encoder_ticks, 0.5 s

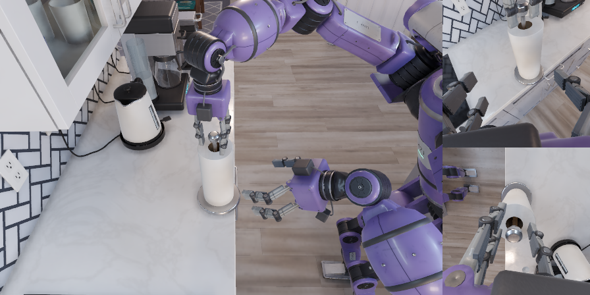R joints 140 37 -103 60 -55 89 146, 660 28 285, 0 0 -100, 99 -15 0, 48. L joints 45 79 -7 143 -126 60 -135, 535 133 236, 75 -44 -50, -50 -86 0, 128. Torso joints 461. Camera 603 584 828, 4 -69 -72, -100 -2 -4
3642,2469,876,2728,1420,3060,3706,48,2557,2944,1964,3680,614,2725,510,128,461

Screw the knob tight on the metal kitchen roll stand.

3599,2506,977,2786,1344,3088,3075,48,2557,2944,1964,3680,614,2725,510,128,461
